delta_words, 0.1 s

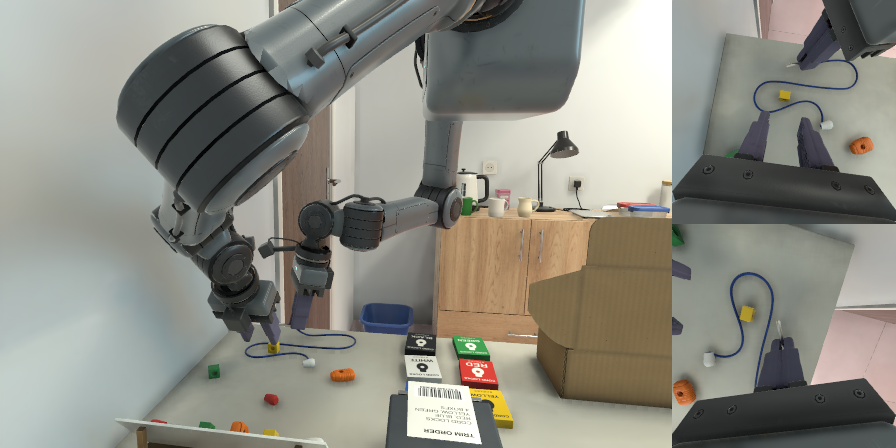R -73 341 819, -22 98 2, -24 -7 97, 4. L -127 317 711, 15 81 57, 97 0 -25, 39. Base. Camera 380, 0 18 98, 100 0 0

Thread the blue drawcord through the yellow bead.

R right 8 up 4 near 8 tipaway 1 ccw 5 tipleft 7 close 4 L right 2 up 8 away 9
